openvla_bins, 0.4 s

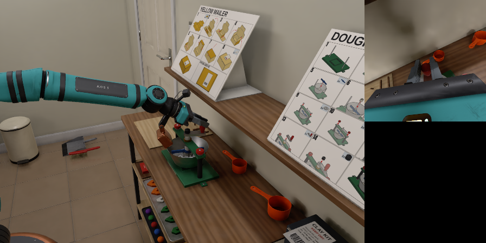R 88 4 1148, 87 39 31, 12 45 -88, 23. Base. Camera 722, -2 -89 -45

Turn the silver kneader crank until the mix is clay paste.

68 141 105 128 128 128 40 128 128 128
